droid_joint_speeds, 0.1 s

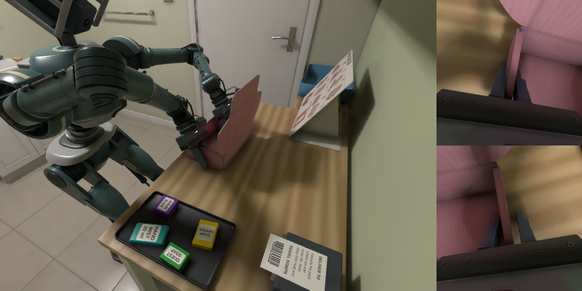R joints 113 7 -127 109 72 -71 119, 465 -63 21, 51 -24 -83, -26 -96 11, 28. L joints 83 47 -95 110 54 -60 56, 537 152 25, 55 -17 -82, -28 -96 0, 14. Torso joints 286. Base. Camera 643 -588 509, -20 77 -61, 97 23 -2

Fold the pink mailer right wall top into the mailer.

[-0.01, -0.01, 0.00, -0.01, 0.00, -0.01, 0.00, 0.74, -0.01, 0.01, 0.00, 0.00, -0.02, 0.00, 0.00, 0.91, 0.004, 0.001, 0.002, 0.01]
